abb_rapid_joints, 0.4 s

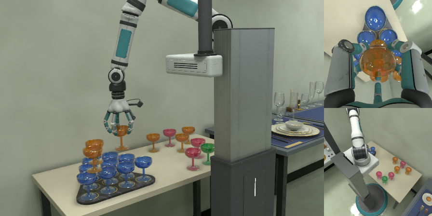R joints -55 52 112 -1 16 -35, 318 372 1004, 0 -1 -100, -1 100 -1, 79, tips 0 -48 146, 45 -15 146, 28 39 146, -28 38 146, -46 -15 146. Torso joints 980. Base. Camera -978 1059 1398, 80 -57 -20, -59 -81 -3
MoveAbsJ [-55.3,51.8,112.0,-0.5,16.5,-34.7], vmax, fine, tool0;
g_MoveTo 78.9;
Set_thumb [0.0,-48.1,146.2];
Set_index [45.1,-14.7,146.4];
Set_middle [27.5,38.7,146.3];
Set_ring [-27.7,37.6,146.0];
Set_little [-45.8,-14.6,146.4];
Set_torso [979.6];
Set_base [0.0,0.0,0.0];

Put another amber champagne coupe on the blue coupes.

MoveAbsJ [-60.8,57.8,103.6,0.7,18.7,-31.9], vmax, fine, tool0;
g_MoveTo 64.3;
Set_thumb [0.0,-33.4,142.5];
Set_index [25.1,-7.0,140.4];
Set_middle [14.8,21.1,140.6];
Set_ring [-15.6,21.4,140.4];
Set_little [-23.9,-9.3,140.4];
Set_base [-0.1,-0.1,0.0];
